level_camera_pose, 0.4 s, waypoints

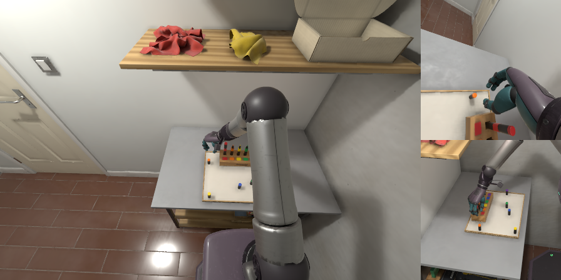R 3 728 559, 0 100 0, -85 0 53, 27, tips 15 26 124, 24 68 125, 6 68 125, -10 40 66, -21 39 59. Base. Camera 867, 0 76 65, 100 0 0
R501682390500600500415500553027t500500500i500500500m500500500r500500500l500500500 B500500500

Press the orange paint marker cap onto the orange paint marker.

R498694389500600500415500553027
